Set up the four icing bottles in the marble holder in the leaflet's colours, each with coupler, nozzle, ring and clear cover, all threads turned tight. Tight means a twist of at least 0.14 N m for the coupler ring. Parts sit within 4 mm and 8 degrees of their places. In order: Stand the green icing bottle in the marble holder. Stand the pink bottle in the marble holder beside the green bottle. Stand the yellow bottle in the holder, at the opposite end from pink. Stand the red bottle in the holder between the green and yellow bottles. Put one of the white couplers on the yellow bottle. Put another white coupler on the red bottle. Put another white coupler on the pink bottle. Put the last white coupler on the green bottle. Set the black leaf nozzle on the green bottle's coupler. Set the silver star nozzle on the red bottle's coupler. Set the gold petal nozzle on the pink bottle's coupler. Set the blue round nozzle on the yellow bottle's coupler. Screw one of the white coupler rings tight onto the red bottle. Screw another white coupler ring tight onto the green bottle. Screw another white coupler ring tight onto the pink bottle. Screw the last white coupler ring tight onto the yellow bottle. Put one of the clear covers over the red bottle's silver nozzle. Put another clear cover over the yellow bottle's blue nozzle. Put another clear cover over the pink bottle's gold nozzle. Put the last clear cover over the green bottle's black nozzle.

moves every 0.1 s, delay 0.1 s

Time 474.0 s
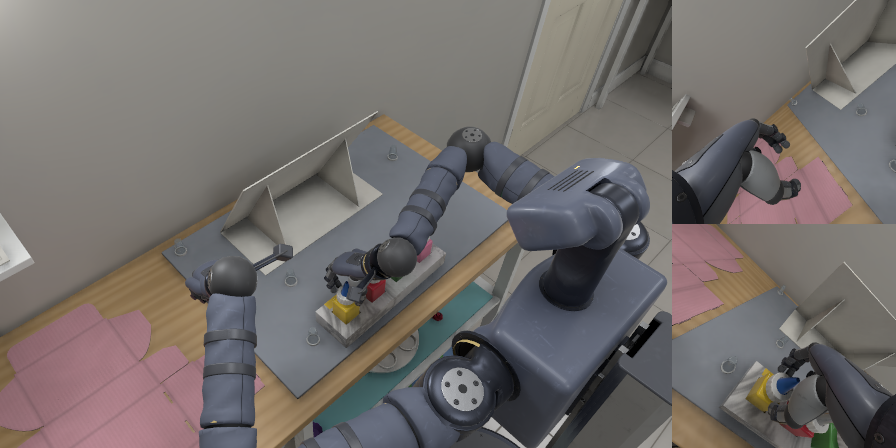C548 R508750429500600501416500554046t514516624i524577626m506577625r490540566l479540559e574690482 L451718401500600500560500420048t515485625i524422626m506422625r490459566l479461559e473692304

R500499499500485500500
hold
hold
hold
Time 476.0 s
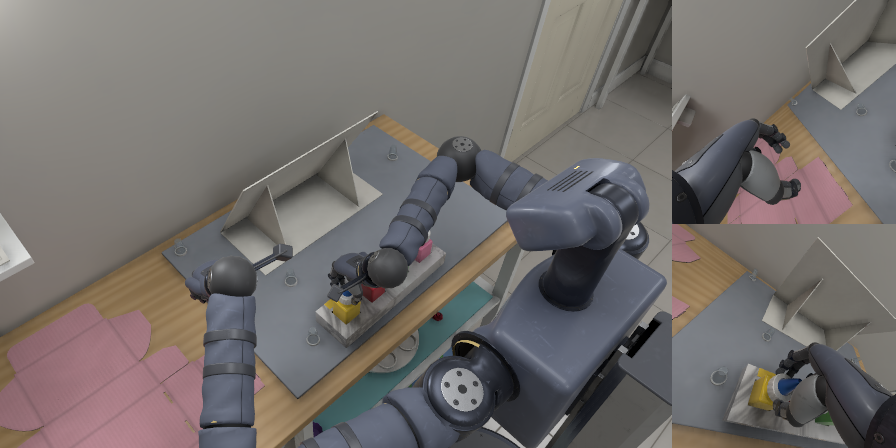C548 R508750429500600500446500584032t510523623i525569625m506572625r490540559l479541553e566693475 L451718401500600500560500420048t515485625i524422626m506422625r490459566l479461559e473692304

R501500501500513500500t513526493i496486496l500501498
R501500501500515500500e493500492
R502499501500514499500t515526492r500501499
R502499500500510499500
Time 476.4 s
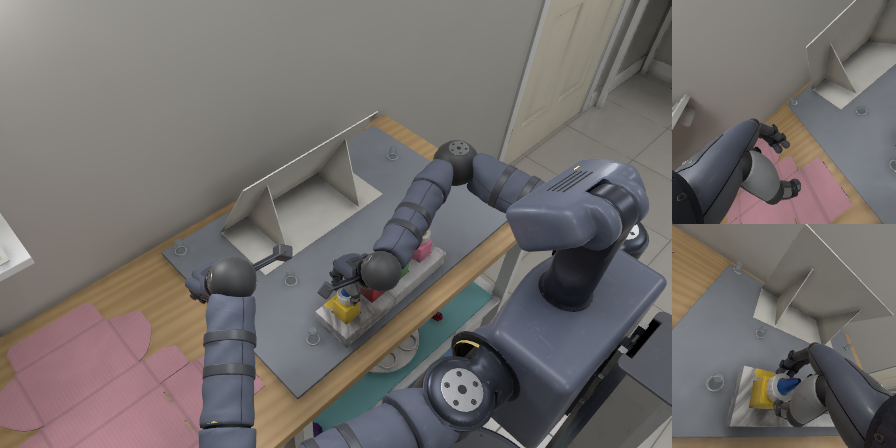C548 R508750429499600500461500592032t509523624i525569625m506571625r490541557l478542551e564694472 L451718401500600500560500420048t515485625i524422626m506422625r490459566l479461559e473692304

Rt517527492i497485496r499501499
hold
hold
Rt509514497i498492498m500493498r500501500 L499499496500499500500
Rt499500500i499500500m500499500r501500500 L497500490500498500500
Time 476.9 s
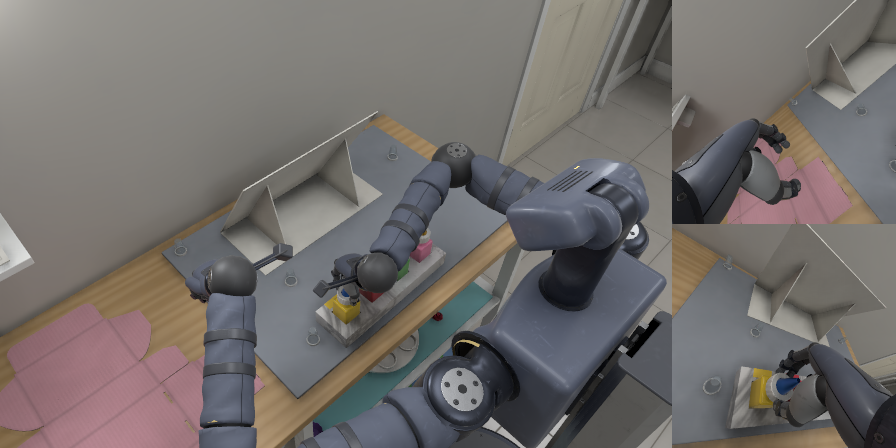C548 R508750429500600500465500594032t509523624i525569625m506571625r490542556l478542551e563694471 L451718401500600500560500420048t515485625i524422626m506422625r490459566l479461559e473692304

Rt500498500i499501500m500501500 L495500482500495500500
Rt500497500i500503500m500503500 L492499474500493500500
R500494500t501497500i500503500m500504500 L490499468500491500500
R500487500t502494500i500507500m500507500r499499502l500499501 L488500464500490500500
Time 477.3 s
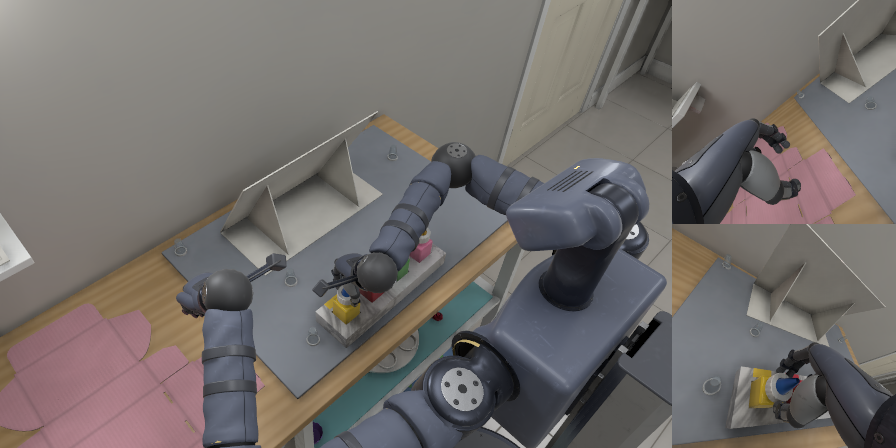C548 R508749429500600500466500594038t509520624i525573626m506573625r491542556l478542551e563694471 L448718392500600500566500425048t515485625i524422626m506422625r490459566l479461559e476693299

R500475500t504495501i499505500m500504500r500497503l501497503e502476500 L488500466500490500500
R500466501500499500500t505497501r500499506l500498505e505458499 L490500471499491500500
R495467505500492500500r500500504l500499503e510458502 L494500480499494500500
R489474510500484500500i499500500r500500503l500500502e514473508 L497500489500497500500
